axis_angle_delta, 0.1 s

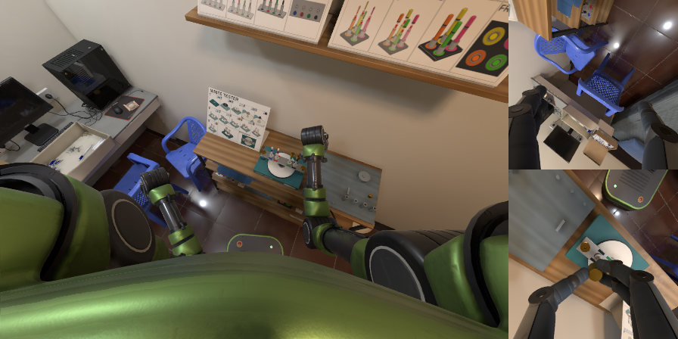R 548 -228 247, 5 8 -100, -45 89 4, 9, tips 0 -13 144, 12 12 146, -12 14 146. L 327 461 224, 42 39 -82, -90 5 -44, 126, tips 0 75 145, 12 -74 147, -12 -74 147. Base. Camera 95 5 989, 44 4 -90, 8 -100 0

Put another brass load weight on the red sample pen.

right position: 4.0 7.4 1.1; rotation: 0.03 0.12 0.99 13.1; gripper: 0.0; thumb: 0.0 1.0 -0.4; index: 0.0 -0.7 -0.2; middle: 0.0 -0.9 -0.4
left position: 0.0 0.0 0.0; rotation: -0.51 -0.84 -0.19 0.1; index: 0.0 0.0 0.0; middle: 0.0 0.0 0.0
base: 0.0 0.0 0.0
